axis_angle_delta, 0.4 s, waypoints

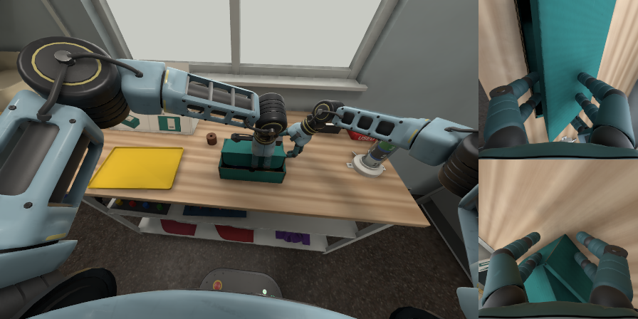R 600 -125 47, 16 42 -89, -64 -64 -42, 52, tips 18 -34 131, 19 34 131, -19 34 131, -19 -35 131. L 493 -29 110, 32 0 -95, 95 0 32, 54, tips 19 36 131, 19 -35 132, -19 -35 131, -19 36 131. Base. Head 6 50. Camera 129 6 521, 63 6 -77, 10 -100 0

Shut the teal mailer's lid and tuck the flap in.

right position: 0.5 -0.8 1.5; rotation: -0.11 -0.25 -0.96 5.0; gripper: 5.2; index: 0.0 0.0 0.0; middle: 0.0 0.0 0.0; ring: 0.0 0.3 0.0
left position: -1.7 0.1 -1.8; rotation: -0.02 1.00 0.00 14.0; gripper: 4.1; thumb: 0.0 -0.6 0.0; index: 0.0 0.9 -0.2; middle: 0.0 0.9 -0.1; ring: 0.0 -0.9 -0.1
base: 0.0 0.0 0.0
